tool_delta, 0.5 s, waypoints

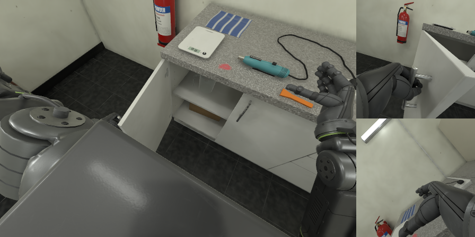R 297 246 245, -48 4 87, 86 -17 48, 81, tips 13 -10 103, 18 89 104, 3 90 105, -11 90 102, -24 88 86. L -241 616 313, 79 61 -9, -5 -8 -100, 0, tips 12 -35 103, 19 -42 106, 3 -43 105, -11 -53 102, -23 -39 91. Camera 1346, 0 87 49, 100 0 0

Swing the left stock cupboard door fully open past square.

R500500500500500500500 L432424405504495505500t501498500i498505498m500501499r500501500l500499500
